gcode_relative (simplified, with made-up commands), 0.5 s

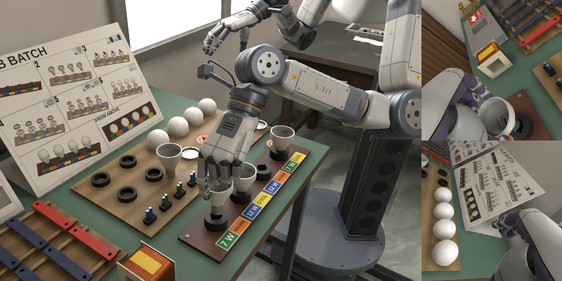R 449 29 988, 30 16 -94, 83 44 34, 96, tips 15 -12 123, 21 106 124, 4 106 125, -13 107 122, -28 104 102. L 478 555 934, 0 0 -100, -54 -84 0, 36, tips 15 -12 124, 15 -81 125, 7 -45 63, -10 -43 56, -22 -42 51. Base. Camera 489 1061 1358, 0 -84 -55, -100 -1 1

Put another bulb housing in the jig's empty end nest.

T2 G91 G1 X0.7 Y0.0 Z-26.5 A-0.1 B-0.5 C0.1 S20.8
T2 M100 (thumb) -0.4 1.9 0.0
T2 M100 (index) -0.7 -1.1 0.0
